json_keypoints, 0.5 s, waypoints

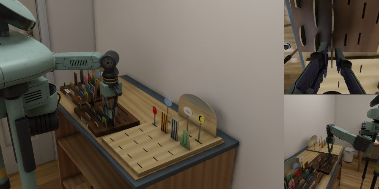R 593 72 98, 0 0 -100, 98 -21 0, 14. Base. Camera -196 -957 784, 62 66 -42, 73 -68 1
{"arm": {"points": [593.2, 72.3, 218.2, 576.6, 75.7, 98.2, 609.9, 68.4, 98.2]}, "base": [0.0, 0.0, 0.000]}

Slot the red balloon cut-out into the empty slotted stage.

{"arm": {"points": [596.9, 70.0, 262.7, 580.3, 73.4, 142.7, 613.5, 66.2, 142.7]}}
